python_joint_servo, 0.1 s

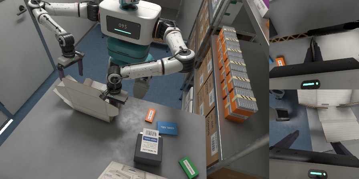R joints 99 60 -107 130 79 -77 -10, 387 -230 39, 17 0 -99, 97 -15 17, 128. L joints 100 27 -107 94 90 -74 67, 512 111 45, 14 0 -99, 1 -100 0, 5. Torso joints 339. Base. Camera 906 330 786, -62 -18 -77, -36 93 7
right.servo_j([1.734, 1.048, -1.865, 2.268, 1.371, -1.340, -0.174])
right.gripper.move(0.128)
left.servo_j([1.737, 0.476, -1.860, 1.636, 1.577, -1.295, 1.170])
left.gripper.move(0.005)
torso.move(0.339)
base.move(0.000, 0.000, 0.000)

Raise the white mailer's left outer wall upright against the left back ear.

right.servo_j([1.730, 1.024, -1.859, 2.281, 1.355, -1.343, -0.119])
left.servo_j([1.737, 0.476, -1.861, 1.638, 1.575, -1.295, 1.172])
left.gripper.move(0.001)
